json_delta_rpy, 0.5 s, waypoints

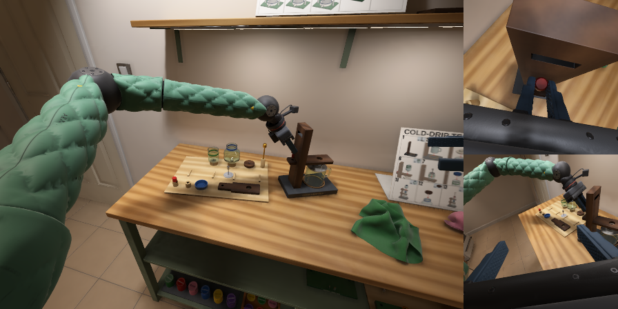R 601 -248 399, 23 93 -28, 96 -26 -7, 110. L 884 26 205, 25 -53 -81, -90 -43 0, 19. Camera 149 26 600, 81 28 -52, 32 -95 -1

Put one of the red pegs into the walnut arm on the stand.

{"right": {"position": {"x": -0.7, "y": 0.9, "z": 0.6}, "rotation": {"roll": -0.1, "pitch": -0.1, "yaw": 0.0}}, "left": {"position": {"x": -0.3, "y": -0.5, "z": -15.4}, "rotation": {"roll": -0.1, "pitch": -0.5, "yaw": 0.5}, "grip": 0.00}}
